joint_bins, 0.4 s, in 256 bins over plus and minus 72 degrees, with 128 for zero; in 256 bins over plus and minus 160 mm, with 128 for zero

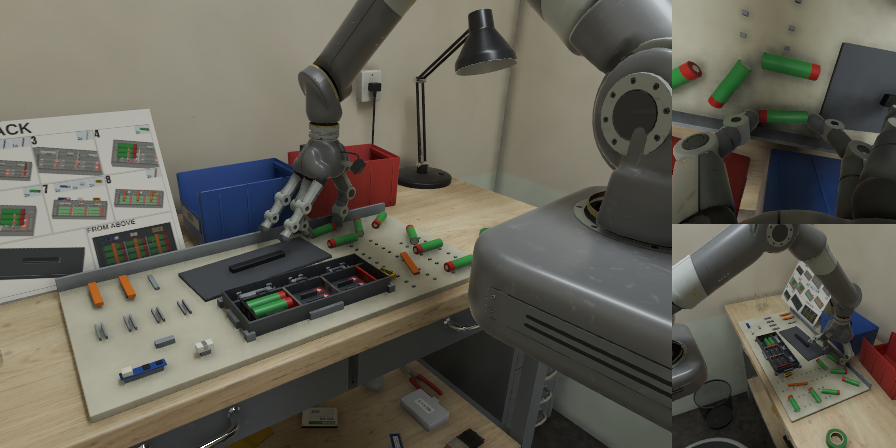R joints 20 51 18 88 -31 51 -104, 669 -73 40, 0 3 -100, -8 100 3, 62, tips 0 -45 176, 30 124 157, 0 41 178, -30 124 157. Torso joints 835. Base. Camera -79 515 436, 71 -59 -39, -64 -77 1

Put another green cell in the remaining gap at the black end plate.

128 123 129 131 129 129 129 76 128 131 129 128 119 135 128 125 128 128 120 134 128 128 128 128
